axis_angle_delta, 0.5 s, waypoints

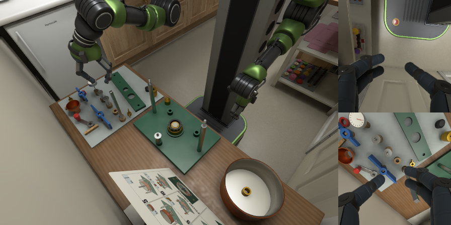R 576 -153 989, -1 2 -100, -82 58 2, 32, tips 0 -25 145, 12 24 147, -12 24 146. L 151 221 728, 0 0 -100, -100 0 0, 34, tips 0 26 146, 12 -25 147, -12 -25 147. Base. Camera 725 387 1429, -39 -46 -80, -72 70 -4

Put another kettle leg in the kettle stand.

right position: 0.3 -3.2 -7.8; rotation: -0.81 -0.48 -0.34 1.0; gripper: 3.3; thumb: 0.0 0.0 0.0; index: 0.0 0.0 0.0; middle: 0.0 0.1 0.0
left position: 0.0 0.0 0.0; gripper: 3.4; thumb: 0.0 0.0 0.0; index: 0.0 0.0 0.0; middle: 0.0 0.0 0.0
base: 0.0 0.0 0.0
